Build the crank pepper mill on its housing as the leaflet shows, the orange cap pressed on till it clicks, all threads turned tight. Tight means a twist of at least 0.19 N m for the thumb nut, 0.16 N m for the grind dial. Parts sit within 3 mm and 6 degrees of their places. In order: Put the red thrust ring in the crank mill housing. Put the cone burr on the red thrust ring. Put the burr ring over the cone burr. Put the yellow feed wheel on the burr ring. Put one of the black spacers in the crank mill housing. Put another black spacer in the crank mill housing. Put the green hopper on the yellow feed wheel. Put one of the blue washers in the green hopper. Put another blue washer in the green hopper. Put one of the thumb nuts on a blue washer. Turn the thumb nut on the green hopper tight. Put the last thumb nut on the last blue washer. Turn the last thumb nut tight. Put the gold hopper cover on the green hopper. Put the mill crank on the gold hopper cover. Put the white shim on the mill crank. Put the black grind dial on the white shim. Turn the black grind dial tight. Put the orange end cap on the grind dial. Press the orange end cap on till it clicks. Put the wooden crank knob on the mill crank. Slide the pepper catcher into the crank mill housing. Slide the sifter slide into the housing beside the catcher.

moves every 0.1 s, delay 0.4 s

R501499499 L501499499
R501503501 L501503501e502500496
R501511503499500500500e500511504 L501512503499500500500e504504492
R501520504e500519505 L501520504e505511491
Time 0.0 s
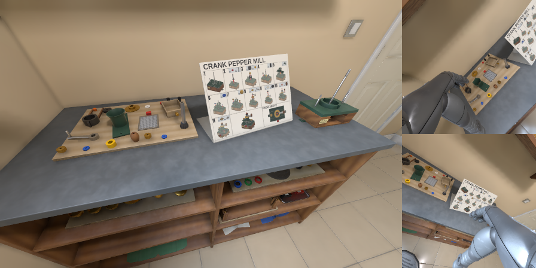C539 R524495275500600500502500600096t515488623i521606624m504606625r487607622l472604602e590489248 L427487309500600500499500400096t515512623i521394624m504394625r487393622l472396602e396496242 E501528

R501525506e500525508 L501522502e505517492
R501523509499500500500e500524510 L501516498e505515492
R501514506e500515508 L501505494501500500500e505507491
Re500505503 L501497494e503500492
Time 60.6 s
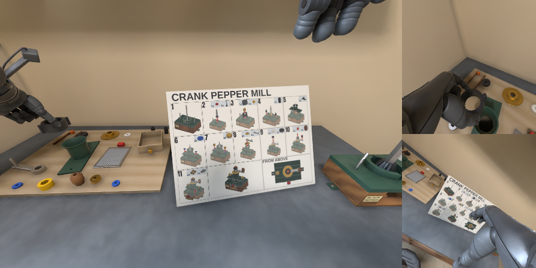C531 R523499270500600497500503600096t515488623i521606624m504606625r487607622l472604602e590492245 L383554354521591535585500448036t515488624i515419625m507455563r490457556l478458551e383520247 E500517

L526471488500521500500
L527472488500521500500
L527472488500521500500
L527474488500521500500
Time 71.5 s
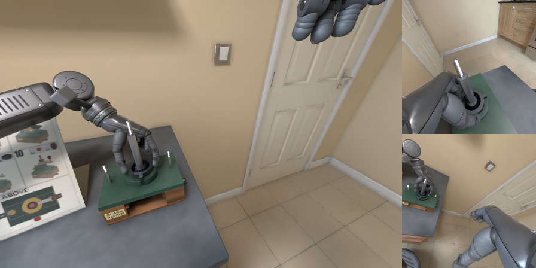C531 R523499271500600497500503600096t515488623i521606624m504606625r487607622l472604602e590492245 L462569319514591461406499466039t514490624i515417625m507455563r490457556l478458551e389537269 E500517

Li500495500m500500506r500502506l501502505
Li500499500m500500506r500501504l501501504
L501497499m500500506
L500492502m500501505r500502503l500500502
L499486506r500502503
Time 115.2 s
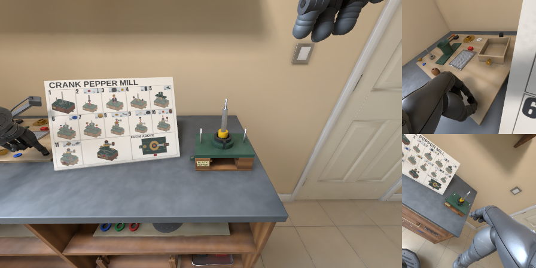C531 R523499271500600497500503600096t515488623i521606624m504606625r487607622l472604602e590492245 L355585357513597523587500450004t515467624i516441626m507456571r490460563l479461557e379535254 E500517

L501496499
Lm500500497r500499497l500500498
hold
hold
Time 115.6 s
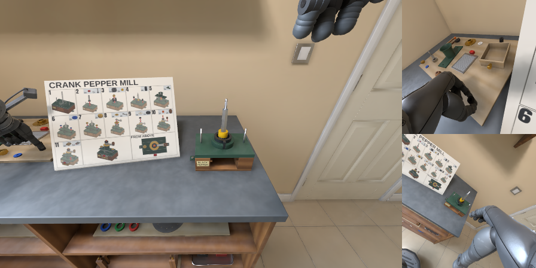C531 R523499270500600497500503600096t515488623i521606624m504606625r487607622l472604602e590492245 L355578357513596523587500450004t515467624i516441626m507456568r490460560l479460554e379533254 E500517

Lm500499498r500499499l500499499
hold
L501503499500500498500
L500511499500500496500r499499499l500499499
L500516499499500495500
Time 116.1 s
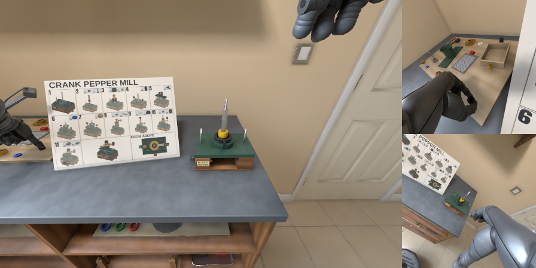C531 R523499271500600497500503600096t515488623i521606624m504606625r487607622l472604602e590492245 L355579357513597523587500450004t515467624i516441626m507456564r490459557l479460552e380533254 E500517

L500514499
L501508499
hold
hold
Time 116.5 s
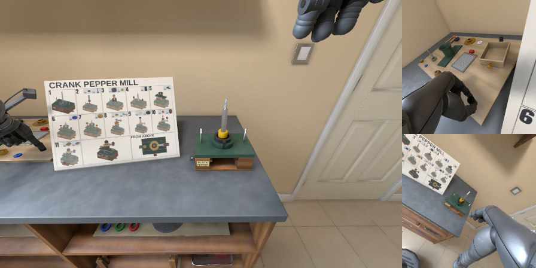C531 R523499271500600497500503600096t515488623i521606624m504606625r487607622l472604602e590492245 L355581357516596523587498450005t515467624i516441626m507455563r490458557l478459551e379534254 E500517

L501499499
hold
hold
hold
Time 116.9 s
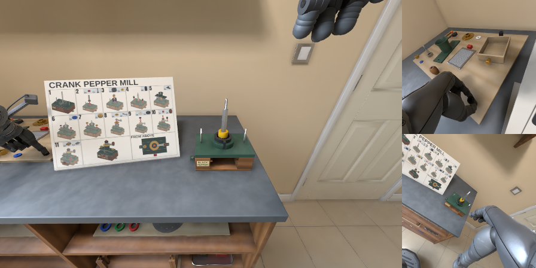C531 R523499271500600497500503600096t515488623i521606624m504606625r487607622l472604602e590492245 L355585357518596522587495450005t515467624i516441626m507455563r490458556l478458551e379536254 E500517

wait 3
Lt501494498i501506498
L501499499t499500500i500501500
Lt500501500i500499500
Lt500501500i500498500
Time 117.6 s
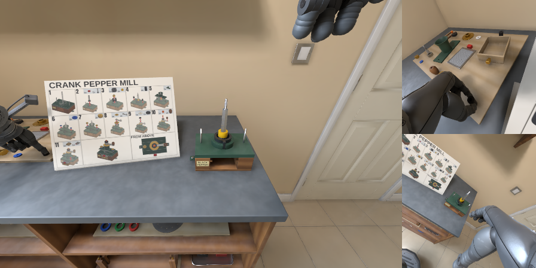C531 R523499271500600497500503600096t515488623i521606624m504606625r487607622l472604602e590492245 L355585357518596522587495450005t515467624i516441626m507455563r490458556l478458551e379536255 E500517

Lt500502500i500497500
Lt500502500i499497500
Lt500506500i499493500m500502503r500500503l500501503
Lt500504500m500502505r500501504
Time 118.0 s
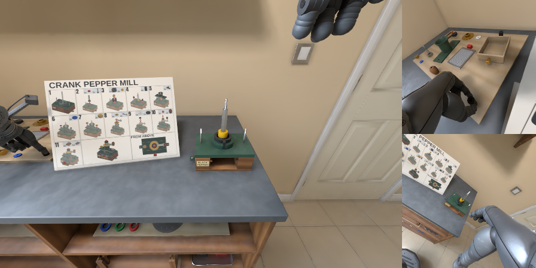C531 R523499271500600497500503600096t515488623i521606624m504606625r487607622l472604602e590492245 L355585357518596522587495450007t515469625i516440626m507455563r490458556l478458551e379536255 E500517

Lm499501507r501503504l501502506
Lr500501505l501501504
Lr500500504l500500503
Lm500500502r500500504l500500502
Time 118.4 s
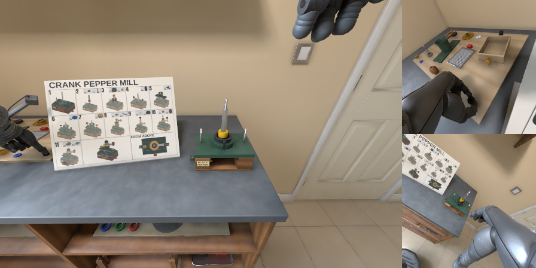C531 R523499271500600497500503600096t515488623i521606624m504606625r487607622l472604602e590492245 L355586357518596522587495450013t515473625i515435626m507456564r490458557l478459552e379536255 E500517

L500495497m500500502r500500502
L499489494m500500502r500500502l501500502
L496485489m500500502r500500502
L493485484m500500502l501500501
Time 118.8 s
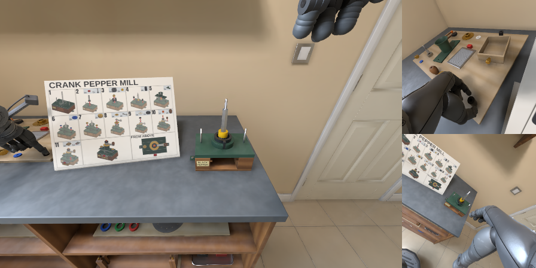C531 R523499270500600497500503600096t515488623i521606624m504606625r487607622l472604602e590492245 L355586357518596522587495450016t515475624i515431626m506457570r490459563l478460557e379536255 E500517

L493490485m500500502
L496494491m500499502
hold
hold
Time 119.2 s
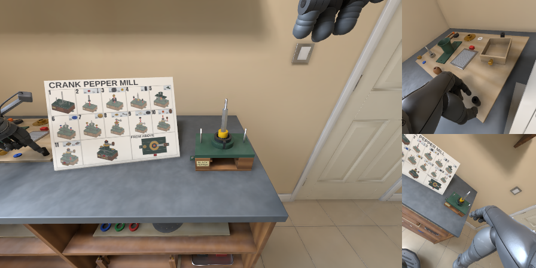C531 R523499270500600497500503600096t515488623i521606624m504606625r487607622l472604602e590492244 L354582354518596522587495450016t515475624i515431626m506457572r490460566l479460559e378535252 E500517

hold
hold
hold
hold
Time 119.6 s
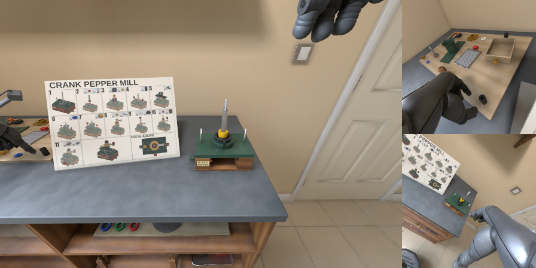C531 R523499271500600497500503600096t515488623i521606624m504606625r487607622l472604602e590492245 L352580351518596522587495450016t515475624i515431626m506456574r490460566l479460559e376535249 E500517

L501497499
hold
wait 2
L510493505500500502500
L517488510501500503500
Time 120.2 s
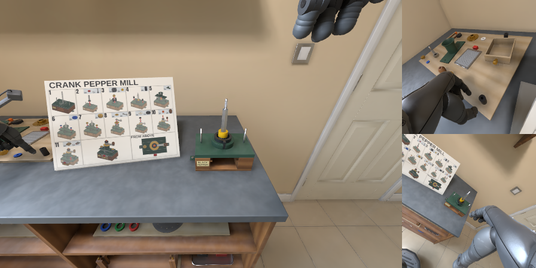C531 R523499271500600497500503600096t515488623i521606624m504606625r487607622l472604602e590492245 L352580351518596522587495450016t515475624i515431626m506456574r490460566l479460559e376535249 E500517

L521490513501500504500
L516498509500499503500
L509502505500500502500
hold
hold
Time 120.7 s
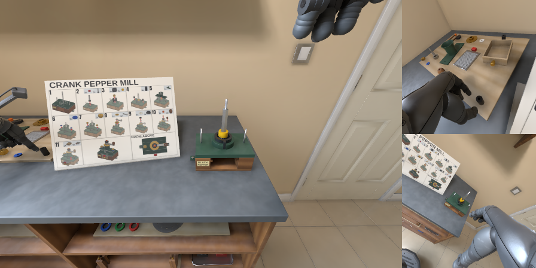C531 R523499271500600497500503600096t515488623i521606624m504606625r487607622l472604602e590492245 L355578353516596522587497450016t515475624i515431626m506456574r490460566l479460559e378533251 E500517

L501498499
hold
hold
hold
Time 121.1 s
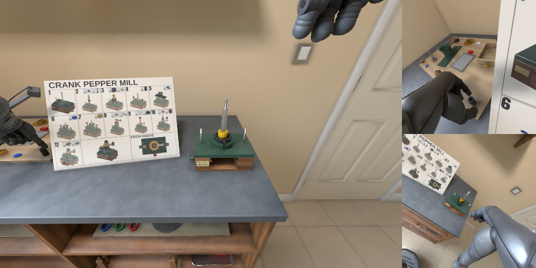C531 R523499271500600497500503600096t515488623i521606624m504606625r487607622l472604602e590492245 L359578356513597522587500450016t515475624i515431626m506456574r490460566l479460559e379532253 E500517

hold
hold
L495506500
L489513500
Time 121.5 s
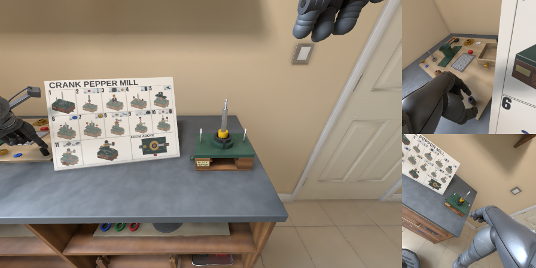C531 R523499271500600497500503600096t515488623i521606624m504606625r487607622l472604602e590492245 L359578356513597522587499450016t515475624i515431626m506456574r490460566l479460559e379532253 E500517

L490517500
L496514499
L501507499
hold
L502498499500500501500
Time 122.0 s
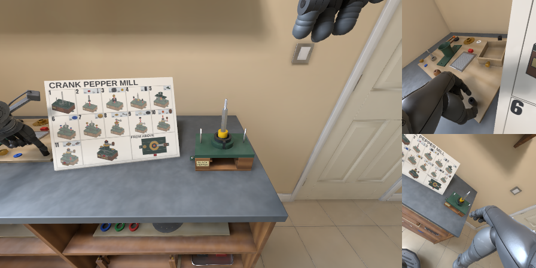C531 R523499271500600497500503600096t515488623i521606624m504606625r487607622l472604602e590492245 L356582356514597522587499450016t515475624i515431626m506456574r490460566l479460559e379533254 E500517

L501499499
hold
Lt500494500i500506500
hold
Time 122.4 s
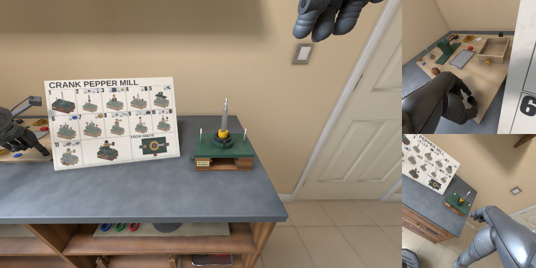C531 R523499270500600497500503600096t515488623i521606624m504606625r487607622l472604602e590492245 L356585357513597523587499450016t515475624i515431626m506456574r490460566l479460559e379535254 E500517

Li500507500
Lt500495500i501507500
Lt500496500i501507500
Lt500498500
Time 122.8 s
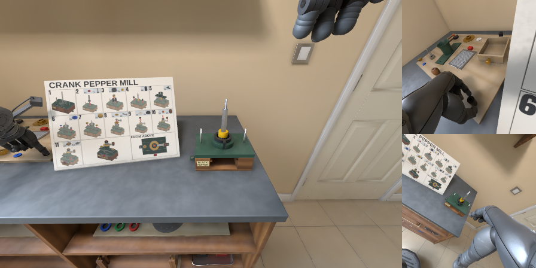C531 R523499271500600497500503600096t515488623i521606624m504606625r487607622l472604602e590492245 L356585357513597522587500450012t515472625i515434626m506456574r490460566l479460559e379535254 E500517

L501498499t501496498i501506498m500500499r500500499
Lt501491497i501509496m500500497r500500497l500500498
Lt502487495i502511495
Lt501487496m500500497r500500497l501500497
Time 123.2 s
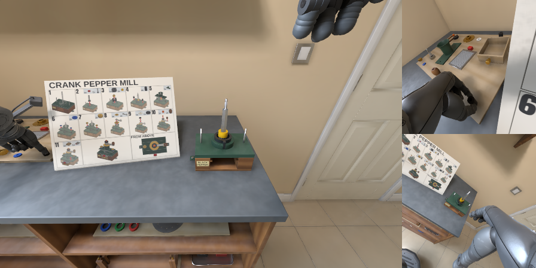C531 R523499271500600497500503600096t515488623i521606624m504606625r487607622l472604602e590492245 L356585357513597522587500450006t515469625i516440627m506456574r490460566l479460559e379535254 E500517

L501496499i502511496m500500497r500500497
L501491499m500500497r500500497l501500498
L501484499m500500497r500500497l500500498
L500477499
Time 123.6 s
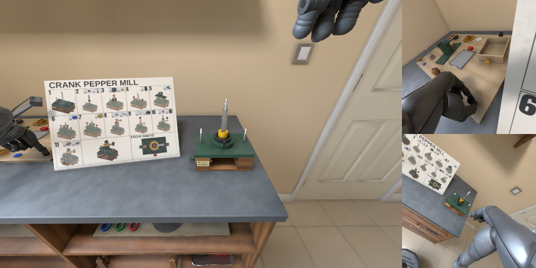C531 R523499271500600497500503600096t515488623i521606624m504606625r487607622l472604602e590492245 L356585357513597522587500450004t515468624i516441625m506456572r490460564l479460558e379535254 E500517

L500479500m500500497r500500497l500500498
L499490500
L500501499m500500497r500499498l500499498
hold
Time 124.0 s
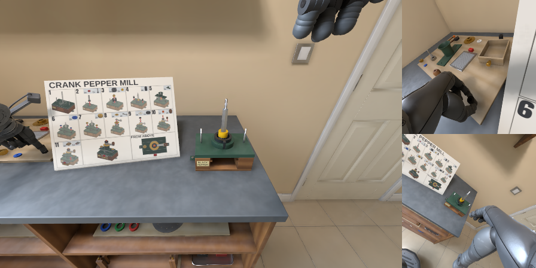C531 R523499270500600497500503600096t515488623i521606624m504606625r487607622l472604602e590492245 L356581356513597522587500450004t515468624i516441625m506456568r490460560l479460555e379533254 E500517

Lm500500497r500499499l500499498
hold
L501498499m500499498r499499499l500499499
L501500499
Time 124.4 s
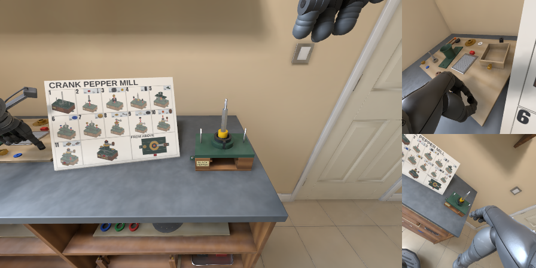C531 R523499271500600497500503600096t515488623i521606624m504606625r487607622l472604602e590492245 L355579357513597522587500450004t515468624i516441625m507456565r490460558l479460553e380533254 E500517

L501506499
L501513499r500499499
L501515499
L501512499
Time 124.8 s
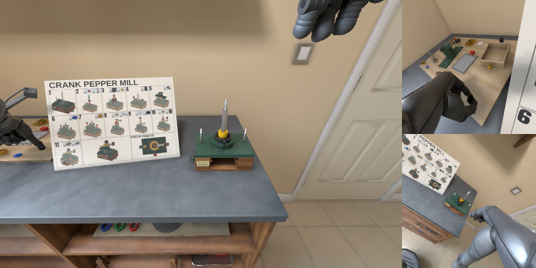C531 R523499270500600497500503600096t515488623i521606624m504606625r487607622l472604602e590492245 L355579357513597522587500450005t515468624i516441625m507455563r490459557l478459551e380533254 E500517

hold
L502501499
L502498499
hold
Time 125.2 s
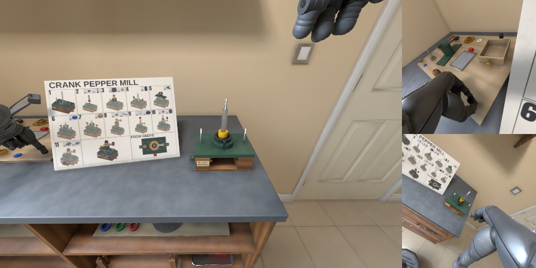C531 R523499271500600497500503600096t515488623i521606624m504606625r487607622l472604602e590492245 L355584357513597522587500450005t515468624i516441625m507455563r490458556l478458551e379534254 E500517

hold
Lt501494499i501506499
Lt500501500i500501500
Li500499500
Lt500502500i500499500
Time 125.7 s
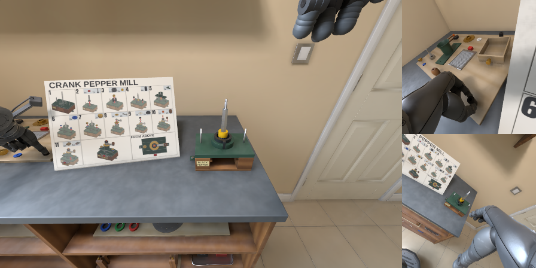C531 R523499270500600497500503600096t515488623i521606624m504606625r487607622l472604602e590492245 L355585357513597522587500450005t515468624i516441625m507455563r490458556l478458551e379535254 E500517

Lt500501500i500498500
Lt500502500i499497500
Lt500505500i499493500m500501504r500500503l500501503
Lr500501504
